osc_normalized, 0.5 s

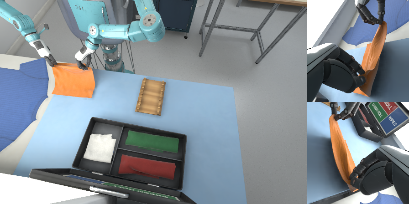R 358 -189 971, 5 5 -100, 74 67 7, 0, tips 15 44 122, 22 51 124, 4 54 124. L 358 9 983, 5 -5 -100, -70 72 -7, 0, tips 15 -44 122, 22 -56 125, 4 -55 124. Base. Camera 894 441 1683, -46 -4 -89, -14 99 3

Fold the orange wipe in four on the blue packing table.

[-0.087, 0.004, -0.045, 0.000, 0.000, 0.000, 1.00, 0.000, 0.000, 0.000, 0.000, 0.000, 0.000, 0.000, 0.000, 0.000, -0.084, -0.002, -0.049, 0.000, 0.000, 0.000, 1.00, 0.000, 0.000, 0.000, 0.000, 0.000, 0.000, 0.000, 0.000, 0.000, 0.000, 0.000, 0.000]
